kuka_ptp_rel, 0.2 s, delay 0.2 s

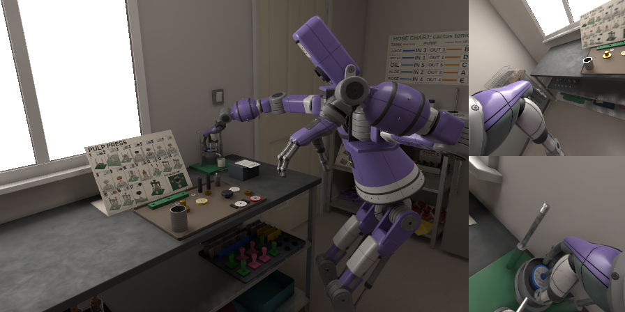R joints 113 57 -106 48 -101 44 -144, 625 -558 106, 0 0 -100, 83 -56 0, 52, tips 15 11 124, 23 78 125, 6 77 125, -10 40 64. L joints 114 114 -60 123 96 -77 17, 328 453 321, 0 0 -100, -100 -9 0, 96, tips 15 12 123, 21 -106 124, 4 -106 125, -13 -107 122. Torso joints 435. Base. Camera 518 1264 611, -1 -96 -29, -100 2 -3

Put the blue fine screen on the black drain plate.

R: PTP_REL {A1 3.42, A2 1.16, A3 0.63, A4 2.10, A5 -0.90, A6 3.68, A7 -0.33}
R: GRIP(53.3)
R: SET_thumb({thumb_x -0.3, thumb_y 1.0, thumb_z 0.0})
R: SET_middle({middle_x 0.1, middle_y -2.3, middle_z -0.1})
